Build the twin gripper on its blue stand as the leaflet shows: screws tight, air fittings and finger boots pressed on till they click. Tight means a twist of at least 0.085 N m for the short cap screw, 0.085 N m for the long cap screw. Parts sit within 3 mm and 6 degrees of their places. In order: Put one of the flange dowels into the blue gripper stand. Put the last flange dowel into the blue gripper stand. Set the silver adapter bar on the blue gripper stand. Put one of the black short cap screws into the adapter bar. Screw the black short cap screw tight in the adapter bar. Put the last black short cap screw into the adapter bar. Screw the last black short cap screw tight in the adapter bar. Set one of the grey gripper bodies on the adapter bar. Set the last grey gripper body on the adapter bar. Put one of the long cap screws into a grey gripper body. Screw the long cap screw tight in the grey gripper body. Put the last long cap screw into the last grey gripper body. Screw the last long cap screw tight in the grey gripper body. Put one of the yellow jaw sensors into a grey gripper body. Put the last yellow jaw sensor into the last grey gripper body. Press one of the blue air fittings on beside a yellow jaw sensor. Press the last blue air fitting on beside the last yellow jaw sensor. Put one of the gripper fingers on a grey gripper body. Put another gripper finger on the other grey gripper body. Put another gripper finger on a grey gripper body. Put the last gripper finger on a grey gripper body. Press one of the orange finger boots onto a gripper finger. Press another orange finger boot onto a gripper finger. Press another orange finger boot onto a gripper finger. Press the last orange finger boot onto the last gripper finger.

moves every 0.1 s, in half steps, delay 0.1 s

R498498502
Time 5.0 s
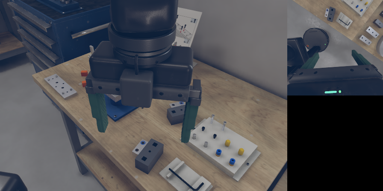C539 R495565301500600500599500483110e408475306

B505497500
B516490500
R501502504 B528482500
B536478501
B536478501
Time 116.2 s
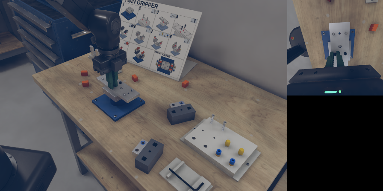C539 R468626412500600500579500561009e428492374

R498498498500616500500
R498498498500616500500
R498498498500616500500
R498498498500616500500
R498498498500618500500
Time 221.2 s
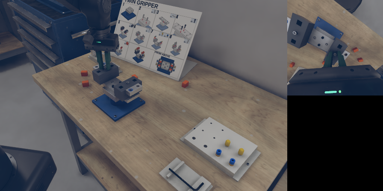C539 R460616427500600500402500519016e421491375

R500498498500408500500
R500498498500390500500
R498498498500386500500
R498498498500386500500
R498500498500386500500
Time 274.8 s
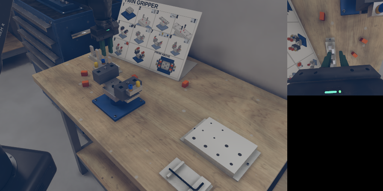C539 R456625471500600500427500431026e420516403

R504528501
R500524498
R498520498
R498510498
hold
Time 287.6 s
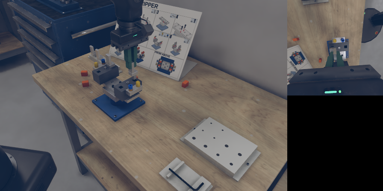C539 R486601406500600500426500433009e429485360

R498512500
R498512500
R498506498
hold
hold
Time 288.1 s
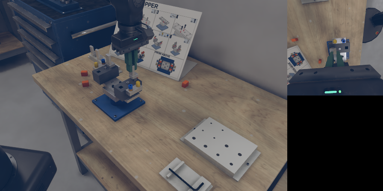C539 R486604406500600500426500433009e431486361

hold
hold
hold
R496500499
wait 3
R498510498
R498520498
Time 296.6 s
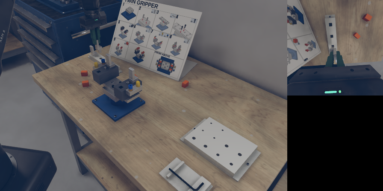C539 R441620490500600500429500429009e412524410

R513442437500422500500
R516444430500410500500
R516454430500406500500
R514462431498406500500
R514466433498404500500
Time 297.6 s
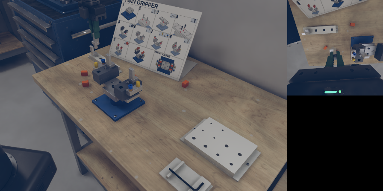C539 R449598456500600501576501435009e414494383

R514480429498404498500
R515484425500404498500
R518490420500406500500
R518506416500408500500
R518520420498416500500
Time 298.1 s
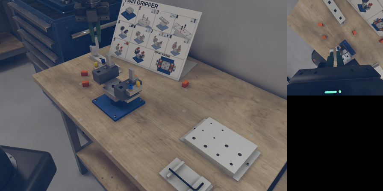C539 R454594436500600501598500522009e414485368

R510532445498436500500
R504536472500458500500
R501522490500480500500
R501506496
R498498498
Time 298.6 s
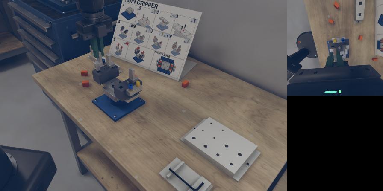C539 R457601424500600500574500568009e416484365

hold
hold
hold
R498504500
R498508500
R498512498
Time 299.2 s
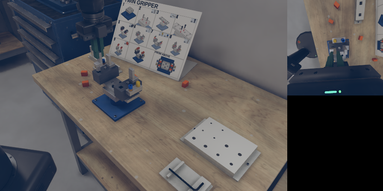C539 R456602424500600500574500568009e416484365

R498512498
R500508498
hold
hold
R498498498500500498500
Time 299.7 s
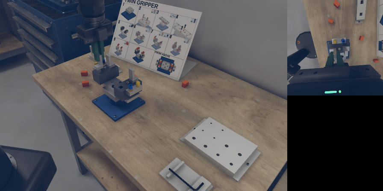C539 R457604424500600500574500567009e417485367

hold
hold
R498510498
R498520498
R500516498
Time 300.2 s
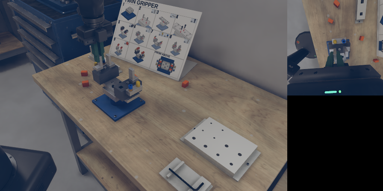C539 R456606424500600500574500567009e416485367

R500508498
hold
hold
R498500498500500500516
hold
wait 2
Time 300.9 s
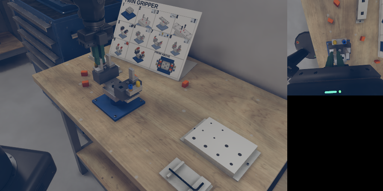C539 R456608424500600500574500567009e417486368

hold
hold
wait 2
R500474498
R498454502
R493452517
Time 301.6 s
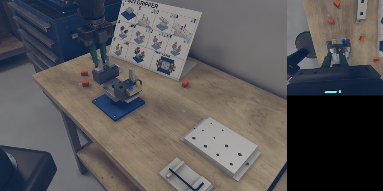C539 R457604424500600500574500567025e417485367

R486464538
R478480566
R472496585
R469510592
R470516593
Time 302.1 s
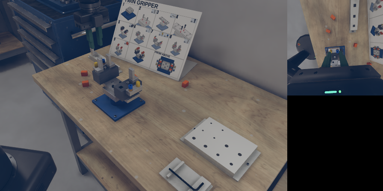C539 R451599440500600500574500567025e414487372

R470520593
R469524590
R471528589
R471530589
R471532589
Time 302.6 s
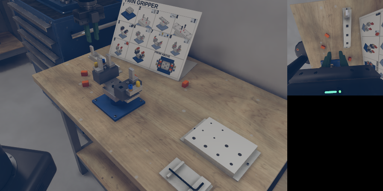C539 R443606466500600499574500567025e412500390

R471534587
R472538585
R474542583
R475548577
R478552568
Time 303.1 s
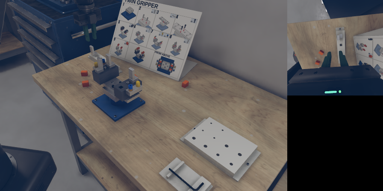C539 R436617491500600499574500568025e409520408

R485546546
R493536523
R497518508
hold
hold
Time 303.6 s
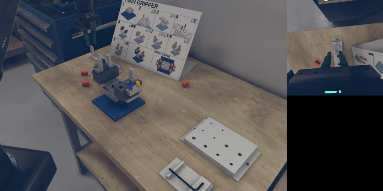C539 R433627500500600500574500567025e408535417

R500498498
R500502498
R500516498
R500530498500498500500
R500532498
R500524498
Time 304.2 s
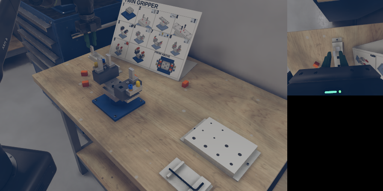C539 R433630500500600500573500568025e408537417

R500512498
hold
hold
hold
R498498498500500500475
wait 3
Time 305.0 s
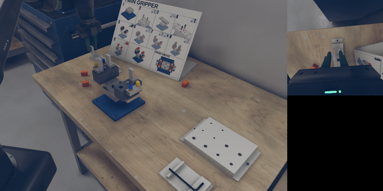C539 R433634500500600500573500568025e408539418

hold
hold
R500498498
hold
R500490498
R500476498
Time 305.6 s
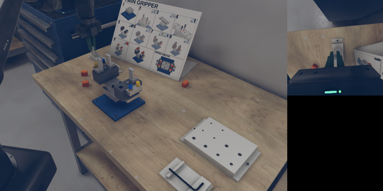C539 R433634500500600500573500568009e408539418

R500462498
R500452498
R500454498
R500462498
R500474498
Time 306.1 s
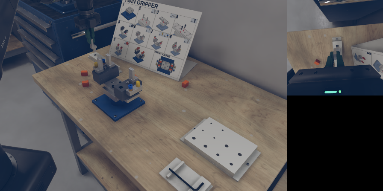C539 R433623500500600500573500568009e408534416

hold
R498498498
hold
hold
R503478492500508500500
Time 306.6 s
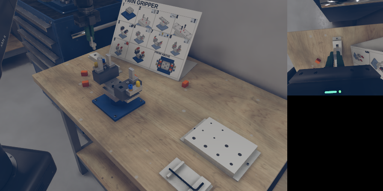C539 R433621500500600500573500568009e408533416

R509456481500520500500
R518438458502536500500
R527432437500550500500
R533432424500560500500
R538440417500568500500
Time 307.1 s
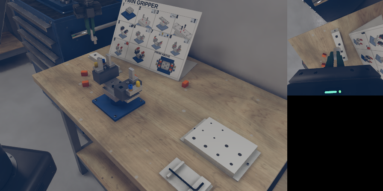C539 R437608490500600500591500541009e409520408

R539444411498576500500
R539448409498580500500
R540454407498584500500
R542458405500586500500
R544462405500590500500
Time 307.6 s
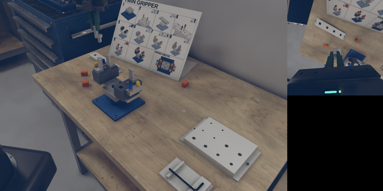C539 R449594465500600500594500467009e413499389

R544466403500592502500
R542470403500592502500
R543474401498590500500
R543478401498590500500
R545482401498588500500
